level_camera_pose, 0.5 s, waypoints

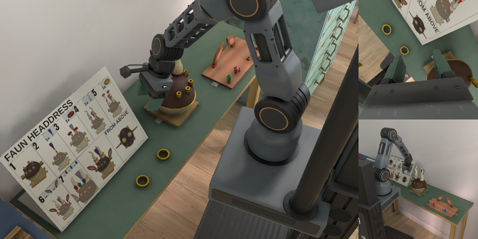R -96 949 853, -34 92 -20, -50 0 87, 60. Base. Camera 1152, 0 78 63, 100 0 0
R476737463466592480450500587060 B500500500

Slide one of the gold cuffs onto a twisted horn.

R485763447432555452442500582060
